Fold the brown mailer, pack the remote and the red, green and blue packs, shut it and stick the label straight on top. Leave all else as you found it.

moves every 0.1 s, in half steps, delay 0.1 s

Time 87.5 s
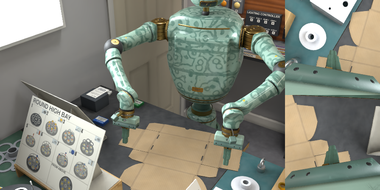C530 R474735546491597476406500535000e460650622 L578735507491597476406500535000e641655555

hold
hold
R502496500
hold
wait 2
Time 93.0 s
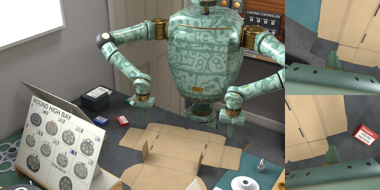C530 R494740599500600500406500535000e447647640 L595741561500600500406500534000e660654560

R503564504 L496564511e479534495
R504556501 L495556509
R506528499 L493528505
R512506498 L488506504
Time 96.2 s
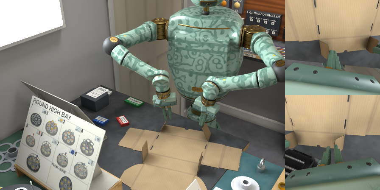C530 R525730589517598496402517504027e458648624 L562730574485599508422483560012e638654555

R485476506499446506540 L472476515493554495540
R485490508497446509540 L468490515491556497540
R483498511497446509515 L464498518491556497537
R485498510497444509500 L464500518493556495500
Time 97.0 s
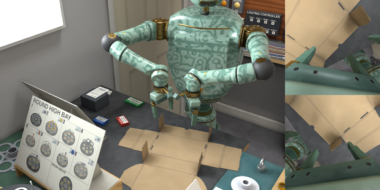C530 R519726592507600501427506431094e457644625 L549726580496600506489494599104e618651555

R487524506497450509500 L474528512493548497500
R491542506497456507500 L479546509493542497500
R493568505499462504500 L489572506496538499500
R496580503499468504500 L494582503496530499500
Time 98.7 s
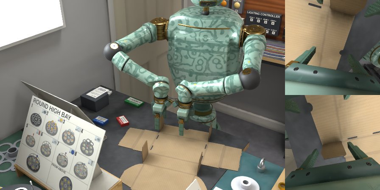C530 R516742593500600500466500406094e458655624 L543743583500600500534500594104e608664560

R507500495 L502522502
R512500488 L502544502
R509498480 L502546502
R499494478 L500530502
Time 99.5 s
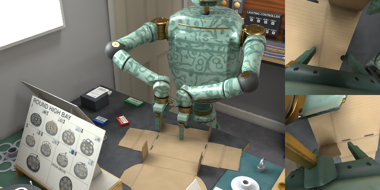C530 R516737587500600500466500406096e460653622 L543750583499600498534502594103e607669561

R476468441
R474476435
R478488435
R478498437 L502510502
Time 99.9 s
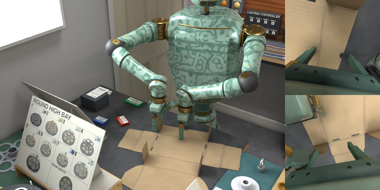C530 R513732577500600500466500406094e461649620 L543750583499600498534502594104e607669561

R479508445 L502500502
R483512454500500498500 L499490494
R490508475 L489488469504500497500
R497502492 L482490448502500500460
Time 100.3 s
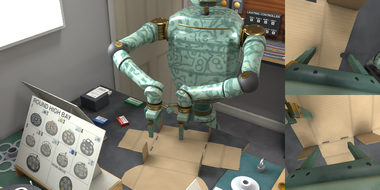C530 R508733564500600501466501406094e465652617 L543749581500600500534500594104e607669561

L486498462500500500460
L496502485500500500460
L500504498500500500460
L500500500500500500460
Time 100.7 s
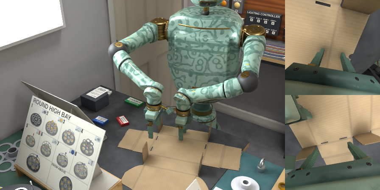C530 R508733564500600500466501406094e465652617 L540749575500600500534500594038e607668561

L500500502500500500475
hold
hold
hold
R509476531500498500500 L498488500500498500500
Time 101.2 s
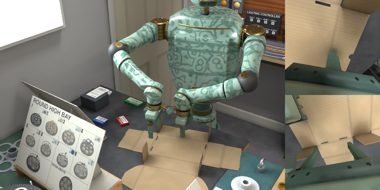C530 R508733564500600500466500406094e465652617 L540749575500600500534500594000e607668561

R518456560 L496480503500496500540
R524460585e468458529 L501478516498496500540
R525482595500498502500 L507480529500498500540
R524510589 L512482535500500500540
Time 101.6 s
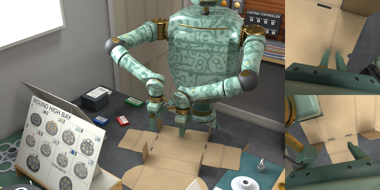C530 R511727574500600500467500406094e461647621 L540746576500600500532500595036e607666561

R519538572502498500500 L511484533500500500540
R512570549 L507490521500500500529
R506584527
R502560512
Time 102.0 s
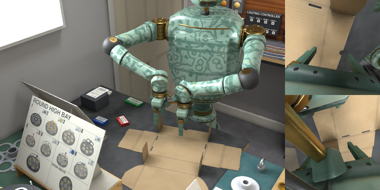C530 R515734589500600500468500405094e458650624 L542743582500600500532500595103e607664560

R501524504
hold
R502500502
hold
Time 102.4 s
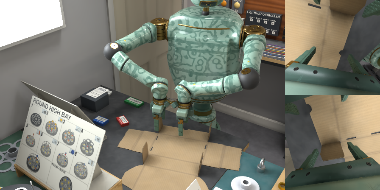C530 R515742590500600500468500405094e458655624 L542743582500600500532500595103e607664560

hold
L500524502
R500498500 L500546502
R497498492 L500546502
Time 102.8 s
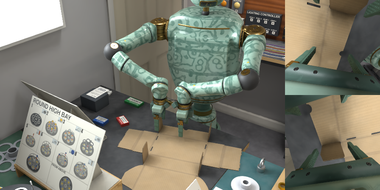C530 R515742590500600500468500405094e459655624 L542746582500600500532500595103e607665560

R493494483 L500528500
R492480477 L500514502
R492466473 L502514502
R488460463
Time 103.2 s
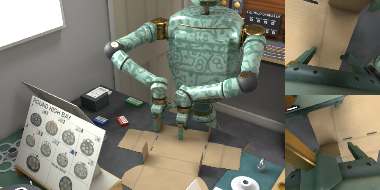C530 R514739587500600500468500405095e459654624 L542750582499600498531502595103e606669561

R482460452
R479468443
R478476435
R475490429
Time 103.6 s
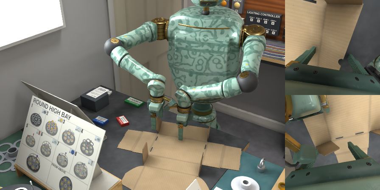C530 R511731579501600501468502405096e460649622 L542750582499600498531502595103e606669561

R475500429 L502510502
R476514437 L500502500
R480522449 L499492494
R487520472 L491488467
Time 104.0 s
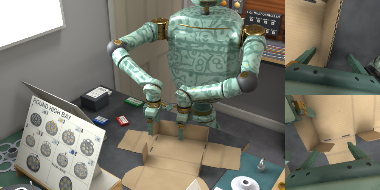C530 R507730567501600502468502405095e463650618 L542750582499600498531502595103e606669561

L483490446502500500460
L485496458502500500460
L494502485500500500460
L498504498500500500460
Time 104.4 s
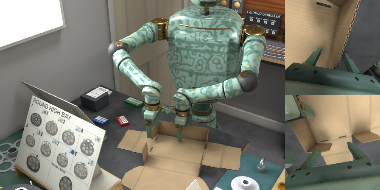C530 R506731563501600502468502405094e465651617 L539749574500600500532500595062e606668561

L500502502500500500460
L500500500500500500467
hold
hold
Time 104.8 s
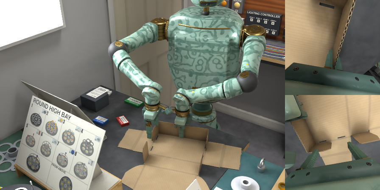C530 R506732563500600501468501405094e465651617 L539749574500600500531500595003e606668561

hold
R493478481 L500498502
R486456460 L500500502
R479456432 L500506502
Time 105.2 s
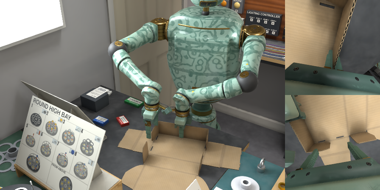C530 R505730560500600500468500405094e465651617 L539749574500600500531501595003e606668561

R472474415 L502510502
R468488400 L502510502
R466500398
R479530434
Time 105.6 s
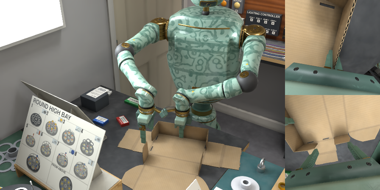C530 R499725542500600501468501405094e474651610 L539749574500600499531501595003e606668561

R492562475
R497580496
R498576500e526540496
R500552500
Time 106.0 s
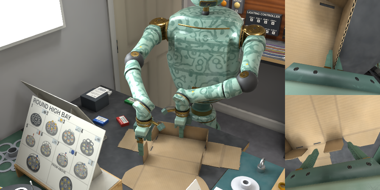C530 R497737537500600501468501405094e485660605 L539749574500600499531501595003e606669561

R500522500
R500506500
hold
hold
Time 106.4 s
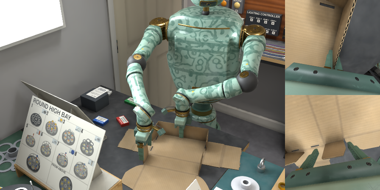C530 R497742537500600500468500405094e487664605 L539749574500600499531501595003e606668561

R500500500500498500500
hold
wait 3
R500500498
hold
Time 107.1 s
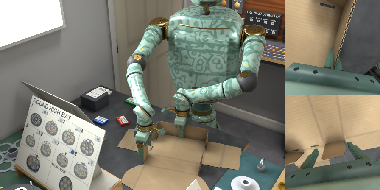C530 R497742537500600500469500405094e487664605 L539749574500600499531501595003e606668561

hold
R500500500
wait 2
R501500508
R505496517500498500500
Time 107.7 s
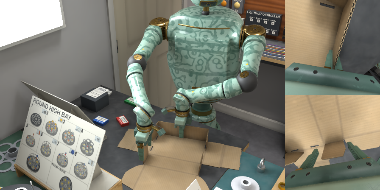C530 R497742537500600500469500405094e488664605 L539749574500600499531501595003e606668561

R506482525
R507466529
R512460537
R515462546
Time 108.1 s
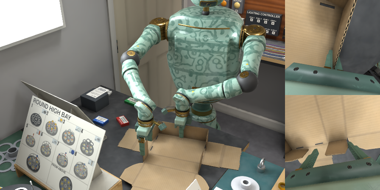C530 R498737542499600499469499405096e480660608 L539749574500600500532500595003e606668561

R519470558 L500510498
R520480564e457468525 L499510496
R521494570
R521506570
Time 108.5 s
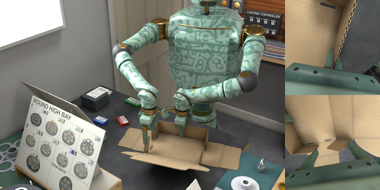C530 R502730552499600498470497405096e470652613 L539749575500600500532500595003e606669561

R520518562
R516528550508500497484
R509532529
R502532510508500499470
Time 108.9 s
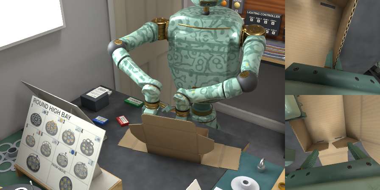C530 R506731563499600497470497405081e464650618 L539749575500600500532500595003e606669561

R498526498
R497520496
hold
hold
L499502496500498500535
